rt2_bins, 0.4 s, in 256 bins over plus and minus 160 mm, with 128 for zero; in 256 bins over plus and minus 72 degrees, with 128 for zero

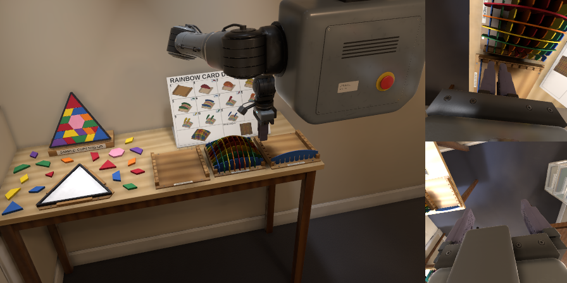R 466 -437 412, 0 0 -100, 0 -100 0, 94. L 344 75 114, 0 0 -100, 100 -2 0, 10. Base. Camera -777 505 840, 83 -17 -53, -23 -97 -4

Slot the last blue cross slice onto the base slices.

0 128 128 128 128 128 128 0 103 52 123 128 128 128 228 128 128 128
